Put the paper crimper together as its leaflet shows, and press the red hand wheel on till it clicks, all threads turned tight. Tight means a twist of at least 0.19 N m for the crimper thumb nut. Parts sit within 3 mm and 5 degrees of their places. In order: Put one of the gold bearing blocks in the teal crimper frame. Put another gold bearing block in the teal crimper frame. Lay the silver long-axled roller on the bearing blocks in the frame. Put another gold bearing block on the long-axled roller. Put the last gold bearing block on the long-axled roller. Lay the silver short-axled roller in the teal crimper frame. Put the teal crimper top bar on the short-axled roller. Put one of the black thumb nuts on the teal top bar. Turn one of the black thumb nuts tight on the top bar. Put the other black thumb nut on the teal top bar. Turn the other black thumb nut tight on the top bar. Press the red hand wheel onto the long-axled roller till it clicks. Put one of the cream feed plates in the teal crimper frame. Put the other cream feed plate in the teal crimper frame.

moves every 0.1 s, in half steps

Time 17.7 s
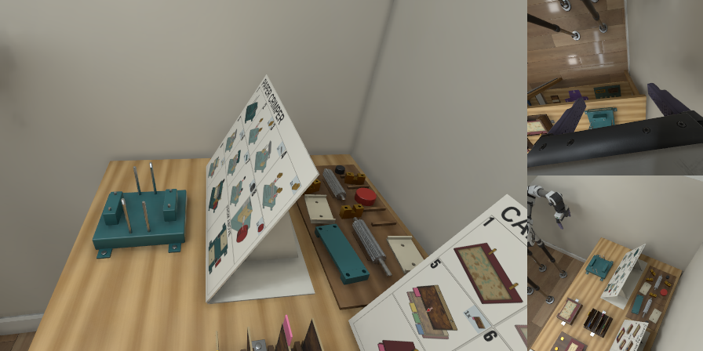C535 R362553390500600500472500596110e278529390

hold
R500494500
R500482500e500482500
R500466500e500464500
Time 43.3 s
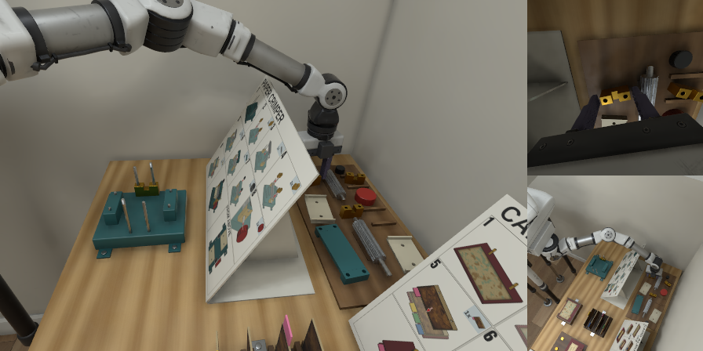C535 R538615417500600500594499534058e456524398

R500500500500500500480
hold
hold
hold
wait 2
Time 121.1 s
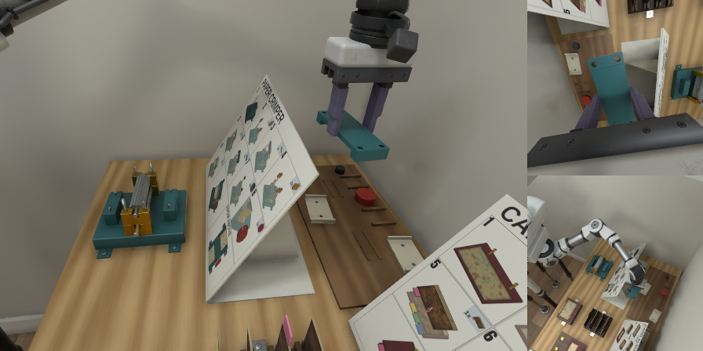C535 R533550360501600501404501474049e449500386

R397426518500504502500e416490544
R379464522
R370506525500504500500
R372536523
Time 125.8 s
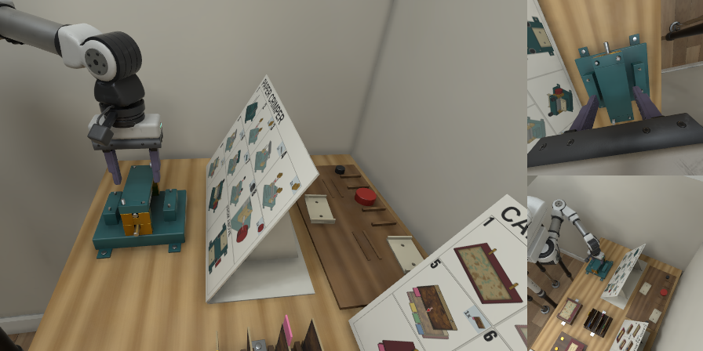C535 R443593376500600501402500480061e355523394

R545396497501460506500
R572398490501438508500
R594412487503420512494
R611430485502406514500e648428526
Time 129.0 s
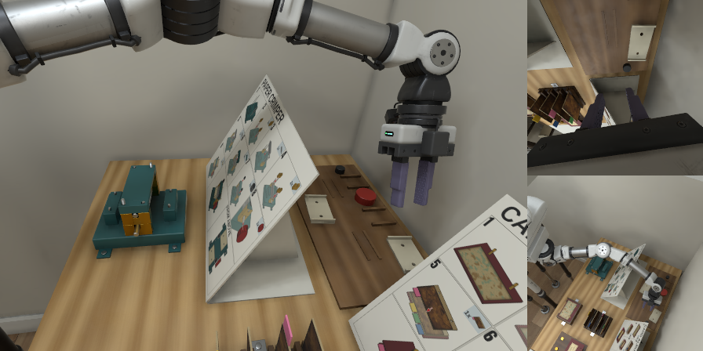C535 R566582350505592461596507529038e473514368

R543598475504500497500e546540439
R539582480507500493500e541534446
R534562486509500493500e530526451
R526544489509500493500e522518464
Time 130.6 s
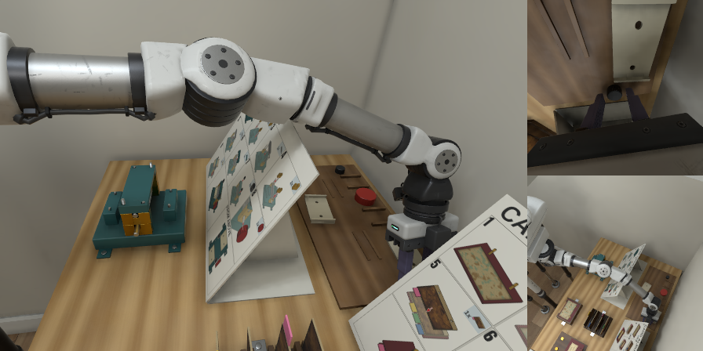C535 R576616340509594467596500528038e484536352

hold
hold
R500498500500500500476
hold
hold
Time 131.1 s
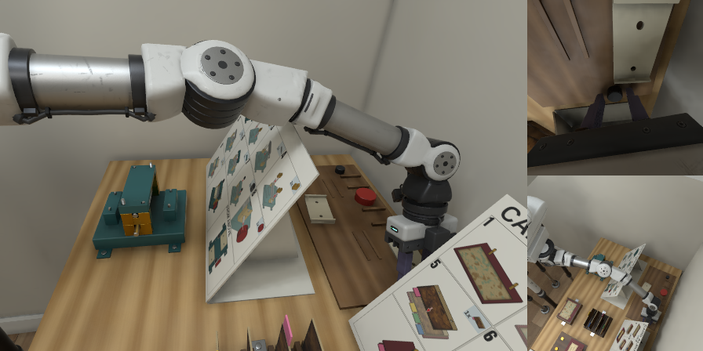C535 R576617340510594467596500528038e484537352

hold
hold
hold
hold
hold
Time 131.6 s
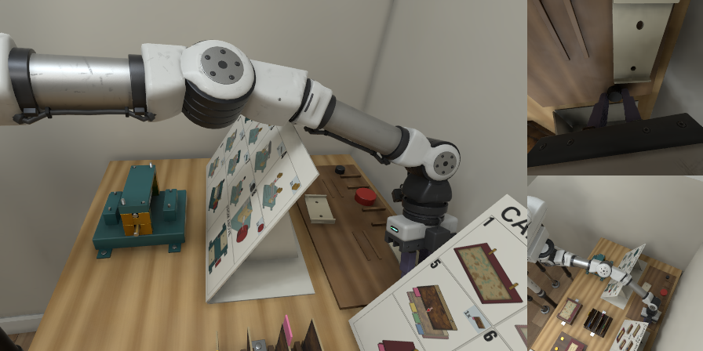C535 R576617340510594467596500528025e484537352

R499476512
R495446526
R489412543e479446544
R478394550e467434556
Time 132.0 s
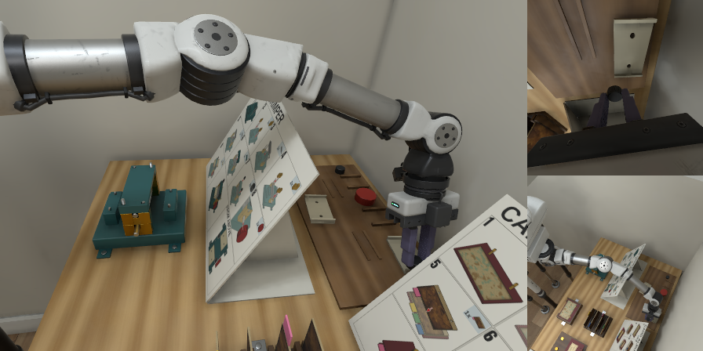C535 R575604346510594467596500528025e482531357

R458386549500498500500e453410571
R439388541
R421392535500496502500
R414396530e411414572
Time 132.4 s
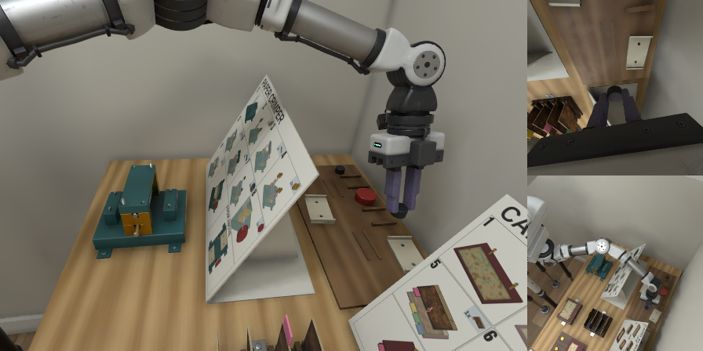C535 R561582354511594468595499530025e469510372

R410398527498498502500e405436571
R410400527498498502500e401464573
R410400529498496502500e401482569
R410400529e404500565
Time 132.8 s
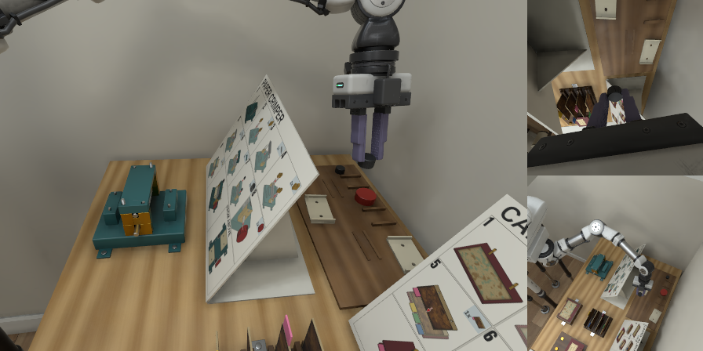C535 R543561360511594468595500533025e449501386

R403408533498496500500e402506559
R397420536e397506552
R385442538500496502500e390508547
R376464540500496502500e384516542
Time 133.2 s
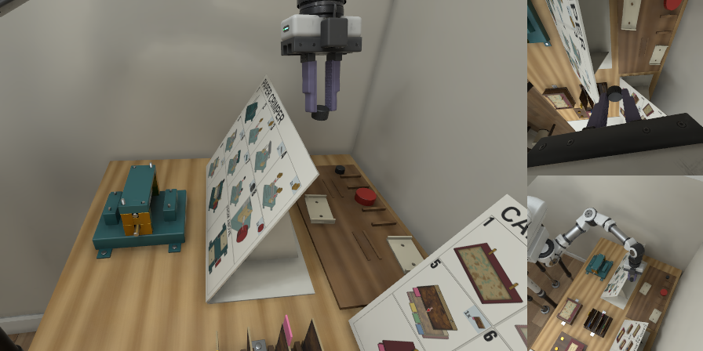C535 R521547367512594469594499535025e428501397

R372490541e375520535
R372508541498498502500e368522526
R374528539498496502500
R379546538
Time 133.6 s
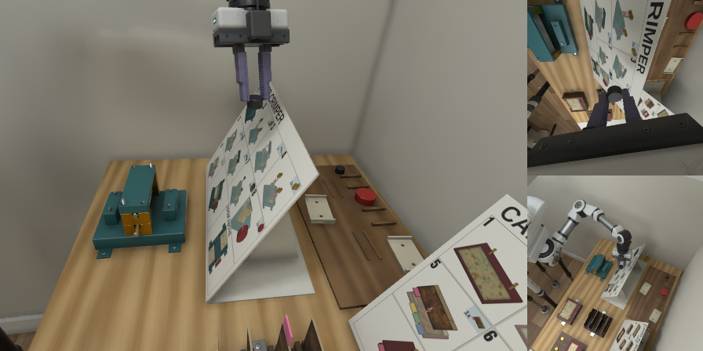C535 R495550375513594469593500538025e401505403

R385564536498498500500
R391576535498498500500
R393580533500496500500e387534482
R393578531500496500500e390528473
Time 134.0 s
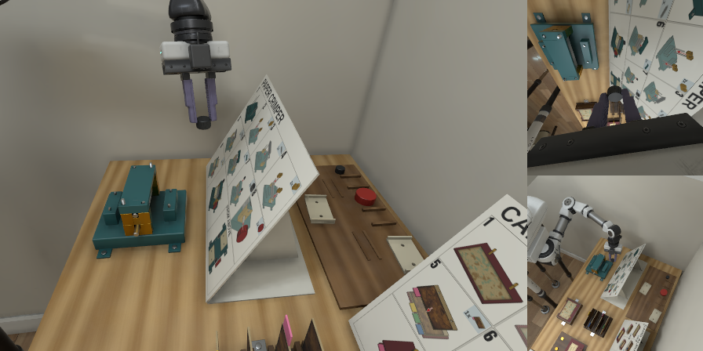C535 R472565382514594469592500540025e376512401

R393578531500496500500
R395580534
R399578532500498502500
R406574529500496502500
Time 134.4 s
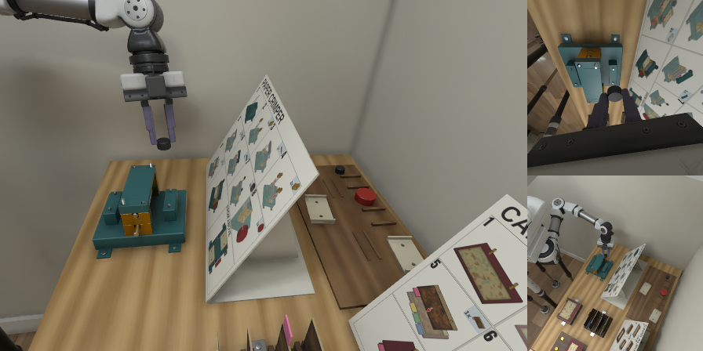C535 R451581389514594468591500542025e355520394

R435562520
R465550510
R489530505
hold
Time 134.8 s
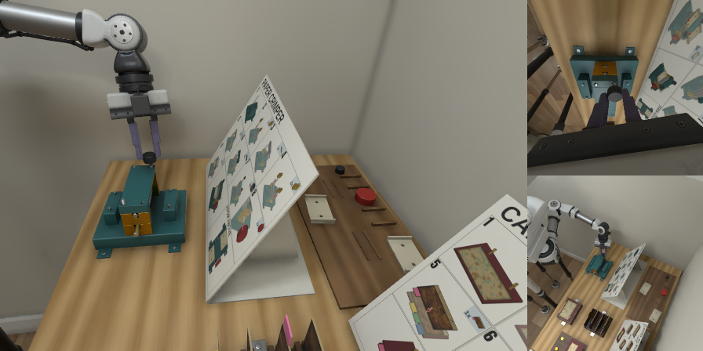C535 R444590391514594469590500543025e348525389

hold
hold
R500502500
R500506502
R502510502
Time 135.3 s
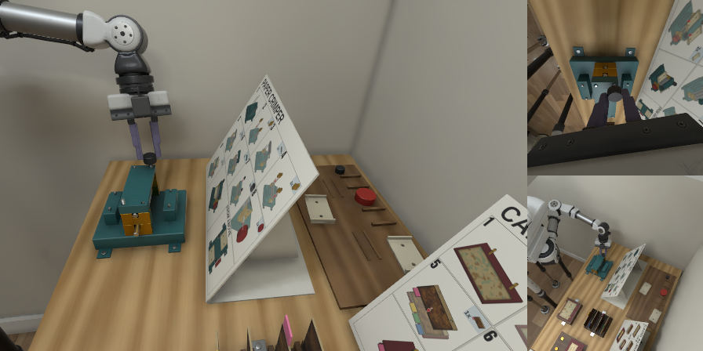C535 R444591391514594469590500543025e348525390

R502512500
R500512500
R500514500
R500510500
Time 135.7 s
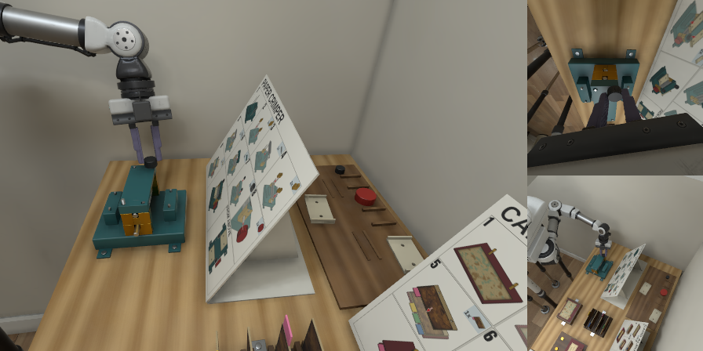C535 R444593391514594469590501543025e348526390

hold
R500500500
hold
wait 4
R500500500500522498500
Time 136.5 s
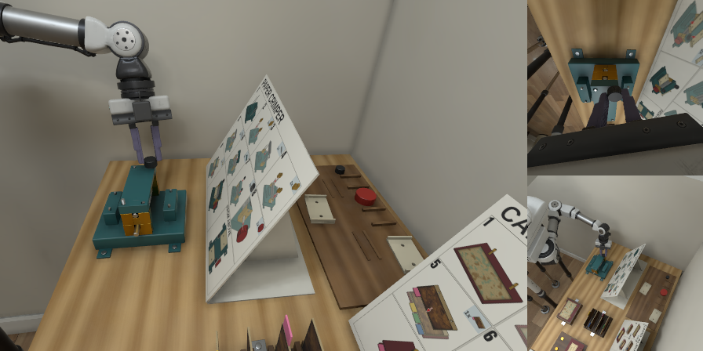C535 R444593391514594469591500542025e348526390

R500500500500546498500
R500500500502572498500
R498500500502586498500
R498500500500586498500
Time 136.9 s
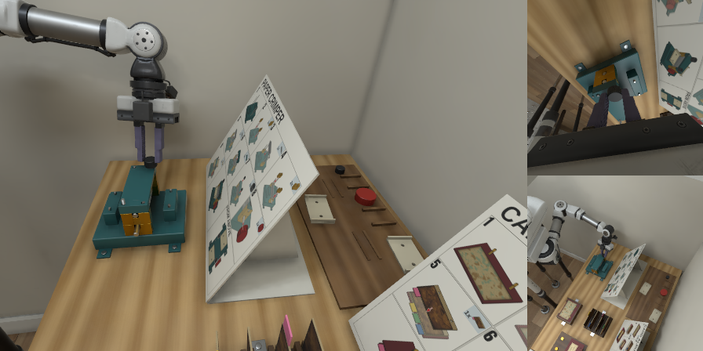C535 R444593391497594466600500491025e356526395

R498500500500570500500e544508523
R498500500500542498500
R500500500500516500513
R500500500500502500500
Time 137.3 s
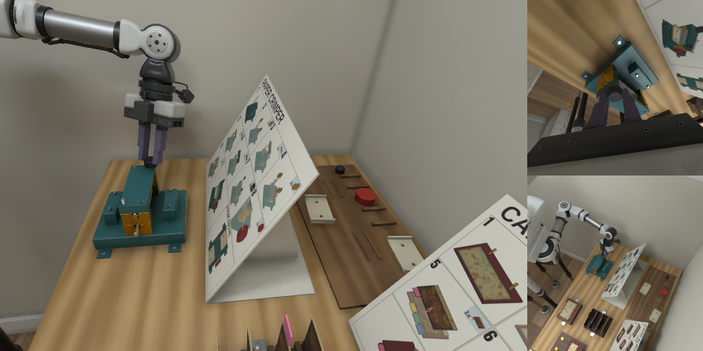C535 R444593391488594468594501465025e362527398

hold
hold
hold
hold
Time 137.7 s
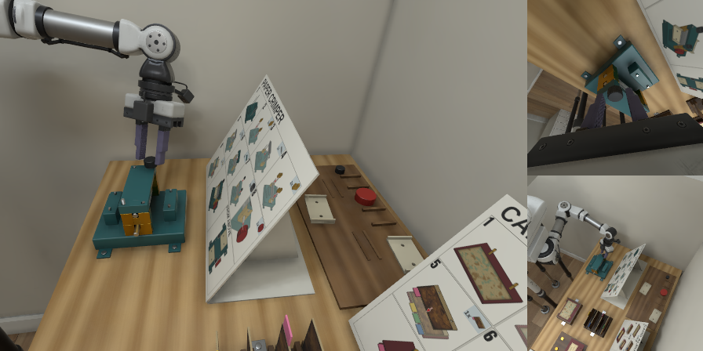C535 R444593391488594468594500466038e362527398

R500500500500496500500
R500500500502484498500
R500500500508468497500
R500500500514448498500
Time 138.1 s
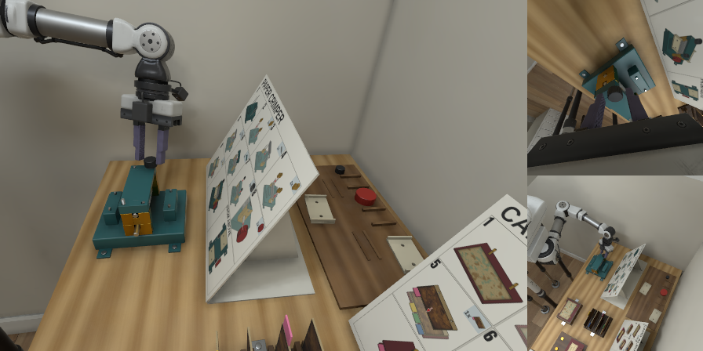C535 R444593391494595470598500481038e359527397

R502500500518432498500
R502500500518424500500
R500500502518424502500
R500500502517424506500
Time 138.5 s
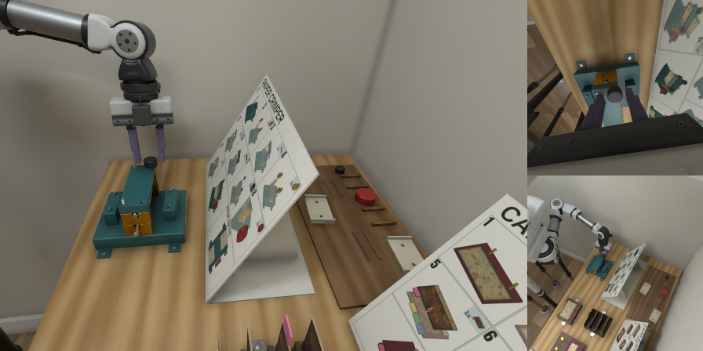C535 R444593392506598483594500533038e352522392

R500498502519424508500
R500498500517422510500
R500500500515424512500e520466502
R500500500511438511500
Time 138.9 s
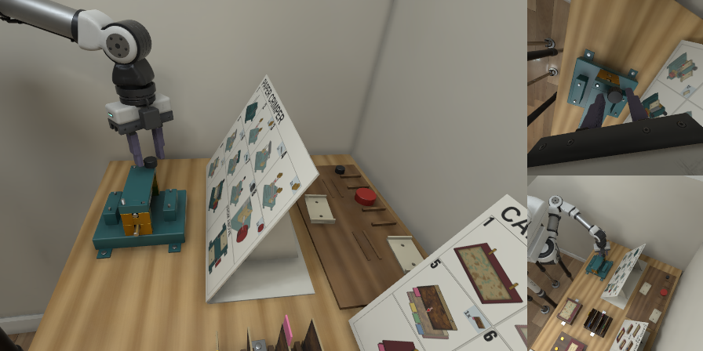C535 R444593392503600498565500576038e353514391

R500500500507456509500
R500498502503476506500
R500500500502490502500
R500500500500498500500
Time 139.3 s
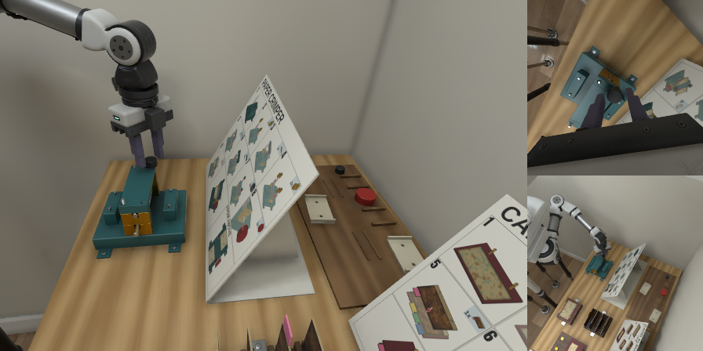C535 R444593392500600501552499586038e357511392

hold
R500500500500500500476
R500500502
R498500502
hold
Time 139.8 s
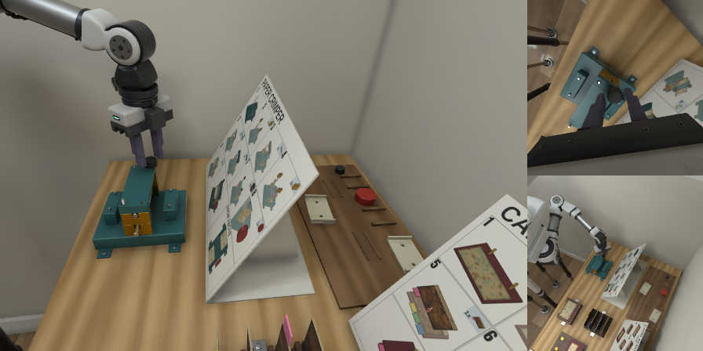C535 R444593392500600501552499586028e356511392

hold
hold
R500500502500506500500
R500500502500528500500
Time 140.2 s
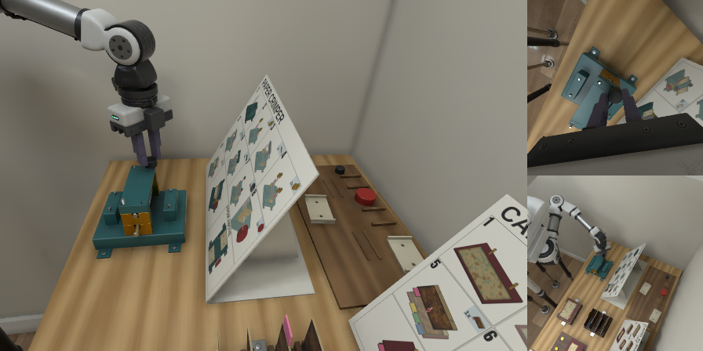C535 R444593392500600500555500584025e356511392

R500502502500556500500
R500502502500582500500
R500502500500600500500
R500502500500608500500e496520503
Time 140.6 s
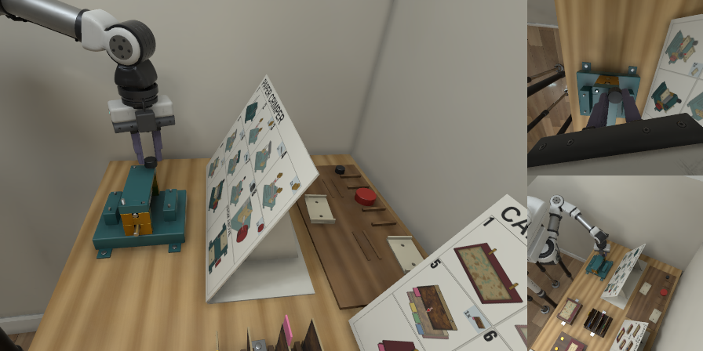C535 R444593392500600500592500539025e356512392

R500504500500608500500
R500504500500608500500
R498502500500610498500
R498504500500610498500
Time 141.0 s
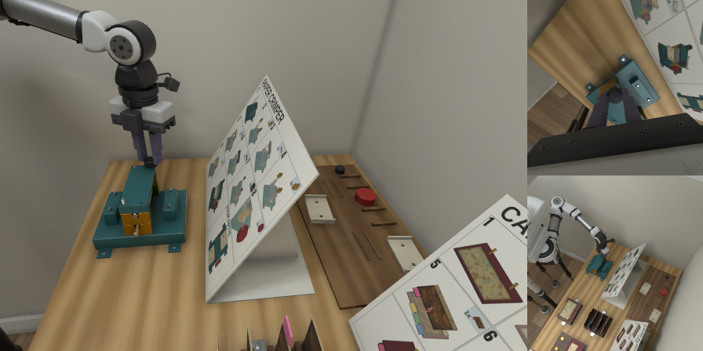C535 R444593392500600500593500464025e356515393

R498502500500610500500
R498502500500608500500
R498502500500608500500
R496502502500610500500e496514500
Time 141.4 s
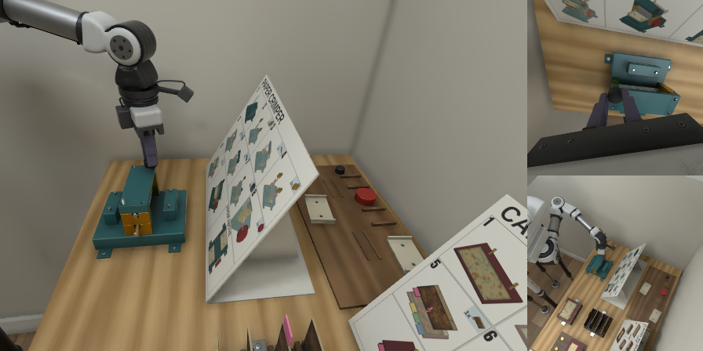C535 R444593392500600500542500409025e355517393

R496502502500610500500
R496502502500608500500
R496502502500608500500
R496502502500610500500
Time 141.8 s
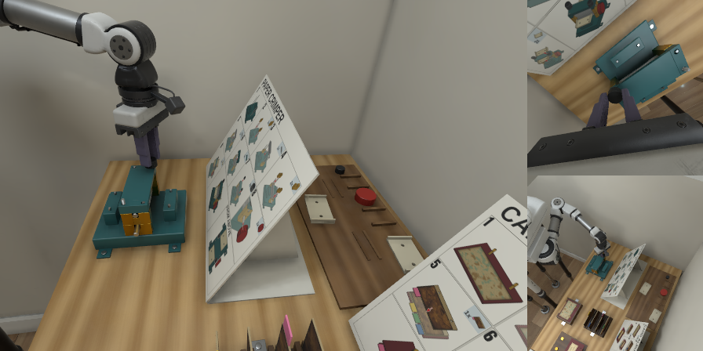C535 R444593391501600499467499405025e355519393

R496502503502610500500
R496502503502610500500
R498502504502608500500
R498502504502608500500e500510502
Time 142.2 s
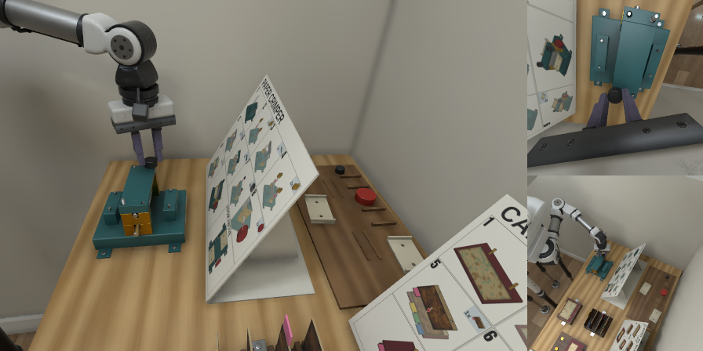C535 R444593391500600499411499455025e355520393

R498502504502608500500
R497502506502610498500
R497502506502610498500
R497502506502608498500
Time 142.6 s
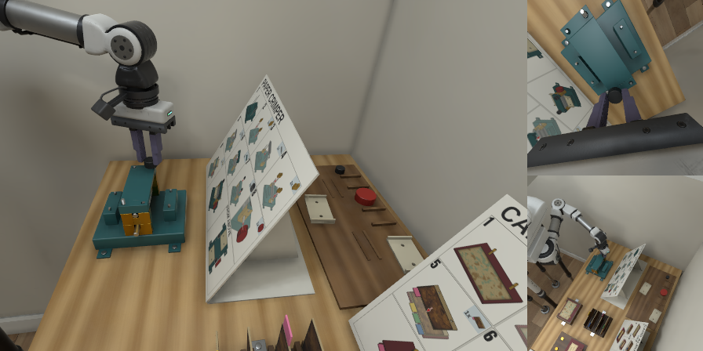C535 R444593391499600499405500530025e355521394

R499502506502608498500
R500502504502610498500
R500502504502608498500e496512500
R500502504500594498500
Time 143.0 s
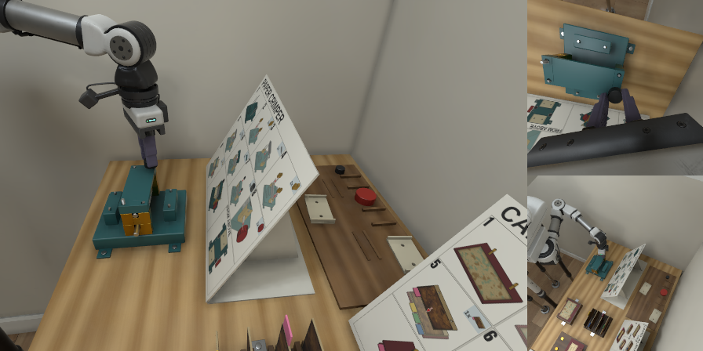C535 R444593391500600500451500587025e354522394

R500502504500576500500
R500502504500544500500
R500502504500518500500
hold
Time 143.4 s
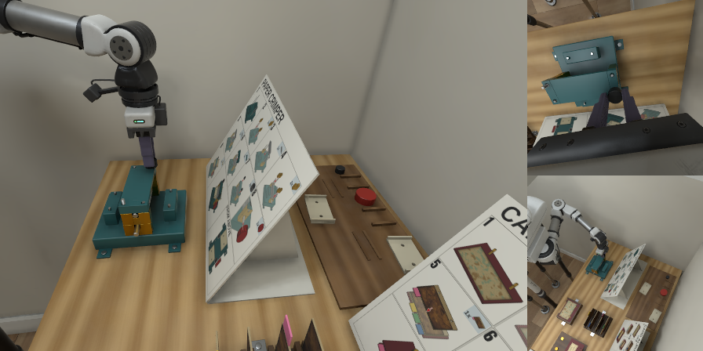C535 R444593391499600500476500597025e354523394

hold
R500500500
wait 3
R500502502500498500511
R500502504500492500500
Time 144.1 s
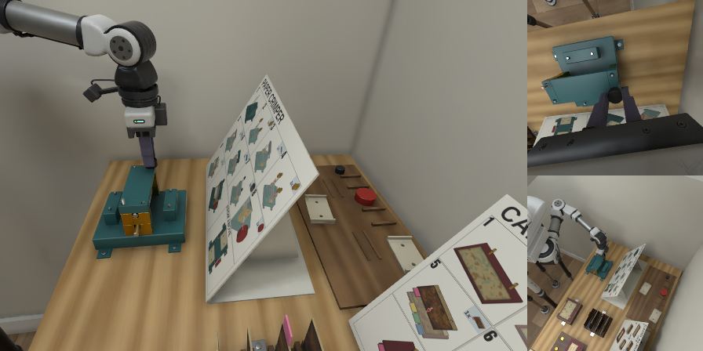C535 R444593391499600500475500597025e354523394

R500502504500470500500
R500502504500446500500
R500500500500420500500
R500500498500400500500
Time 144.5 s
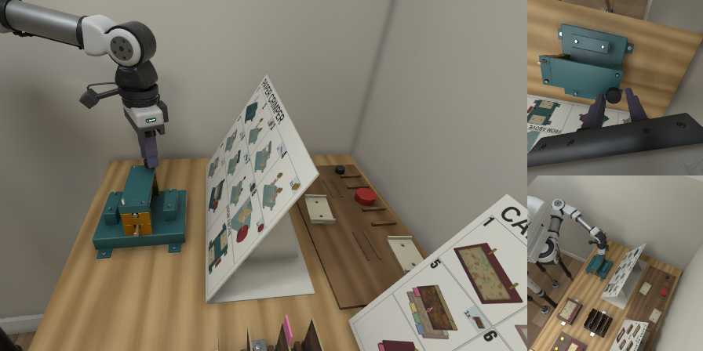C535 R443593392500600500437500577036e354523394

R502500498500392500500
R502500500500390500500
R500500500500390500500e500502500
R500500500500390500500
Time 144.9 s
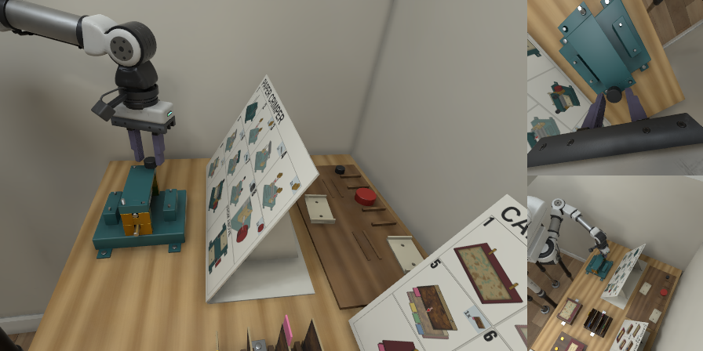C535 R443593392500600500401500511036e354522394

R500500500500390500500
R500500500500390500500
R500500500498390500500
R500500500498390500500
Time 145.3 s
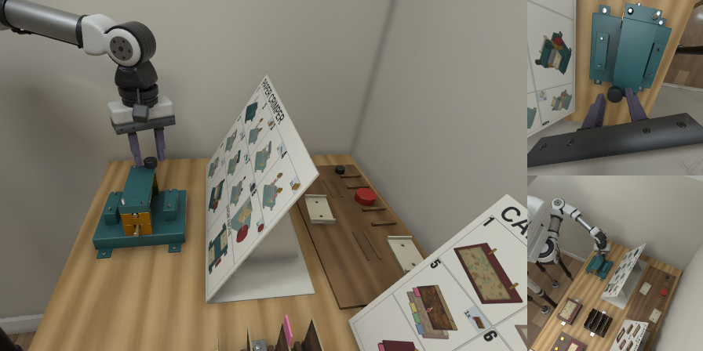C535 R444593392500600500422500438036e354521393

R500500500500390502500
R500500500500390502500
R500500500500390500500
R500500500500390500500
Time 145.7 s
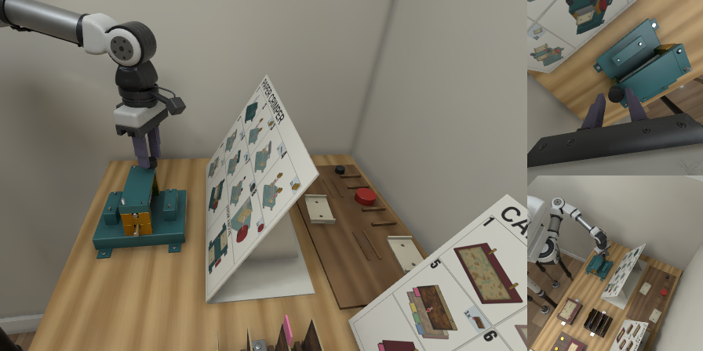C535 R444593392500600500488500401036e355519393

R500500498500390500500
R500500500500390500500
R500500500500390500500e498498498
R500500500500392500500
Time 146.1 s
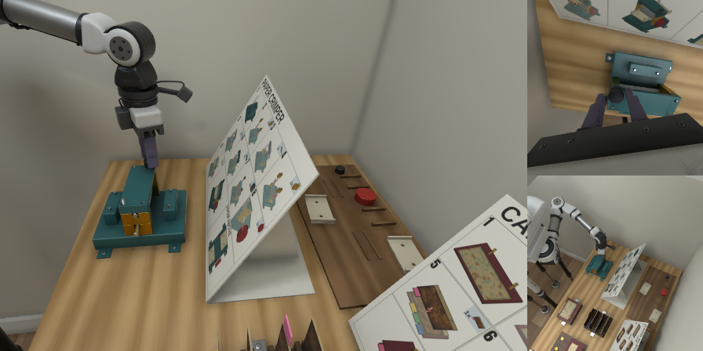C535 R444593392500600500561500421036e355517393

R500500500500392500500
R500500500500390500500
R500500500500390500500
R500500500500390500500
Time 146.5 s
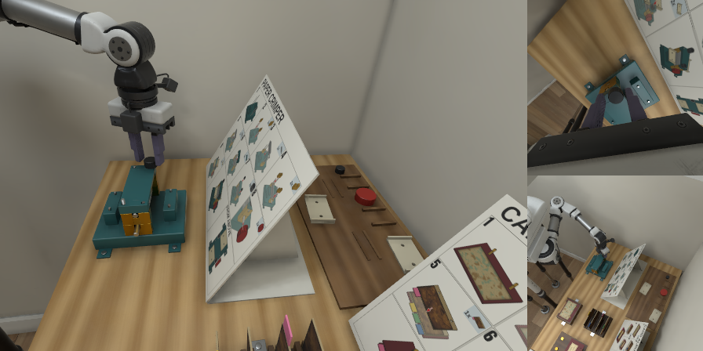C535 R444593392501600501599500486036e355516393

R500500500500390500500e502496500
R500500500498390500500
R500500500498390500500
R500500500500392502500
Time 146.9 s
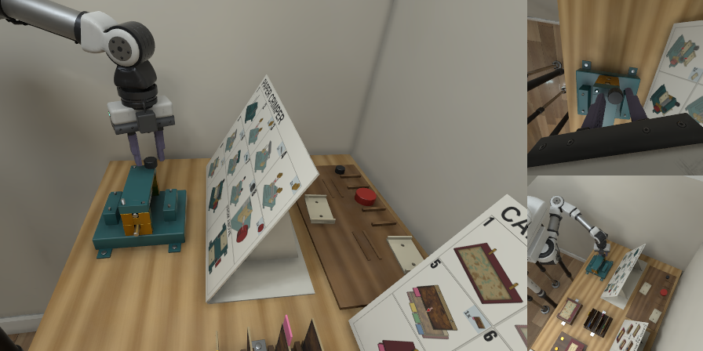C535 R444593392501600500580499560036e355514393

R500500500500406502500
R500500500500426500478
R500500500500458500500
R500500500500490500500
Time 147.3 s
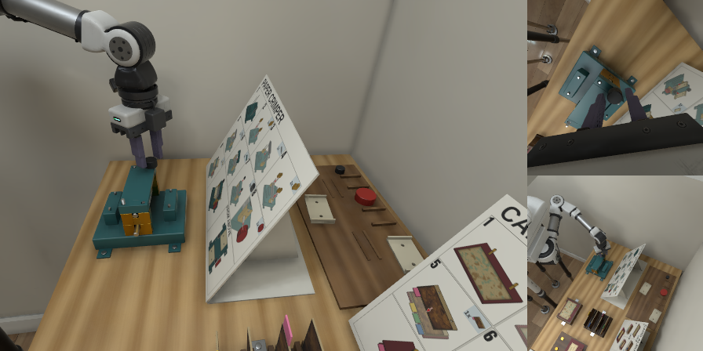C535 R444593392500600501547499588035e356512393

R500500500500526500500
R500500500500554500500
R500500502500580500500
R500500502500598500500e496516502
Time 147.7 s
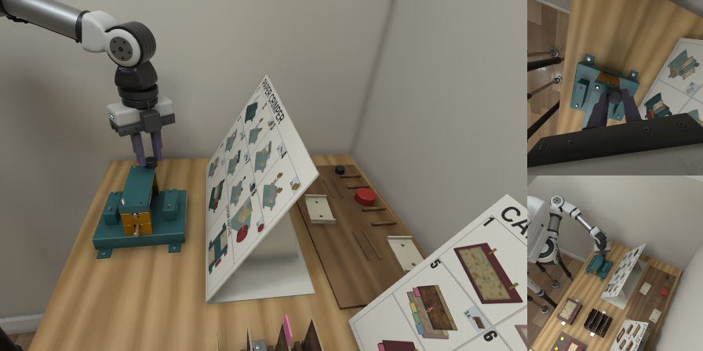C535 R444593392500600500579500561025e356513393

R500500502500608500500
R500500500500610498500
R500500500500610498500
R500500500500610500500
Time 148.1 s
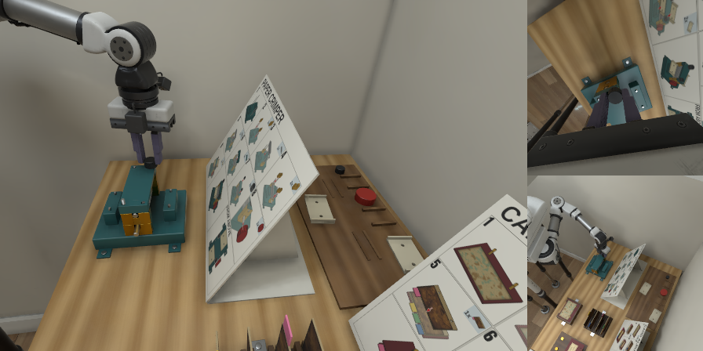C535 R444593392500600500599500488025e356515393

R498500500500610498500
R498500500500610498500
R498500500500610500500
R498500502500610500500e496514502
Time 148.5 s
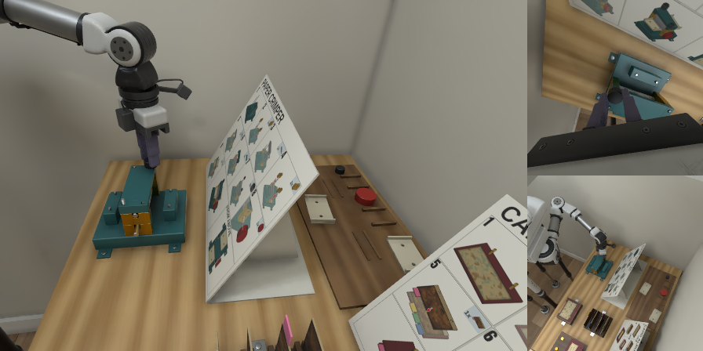C535 R444593392500600500562500422025e355517393

R498500502500610500500
R498500502500610500500
R496500502500610500500
R496500502500610500500
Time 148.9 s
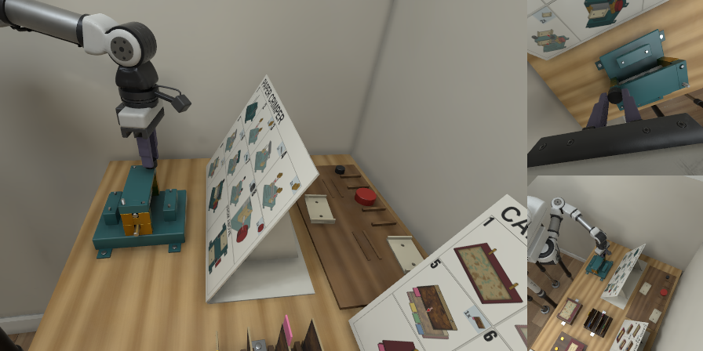C535 R444594391500600500489500401025e355519393

R496500502500610500500
R496500503500610500500e498512500
R498500504502610500500
R498500504502610500500
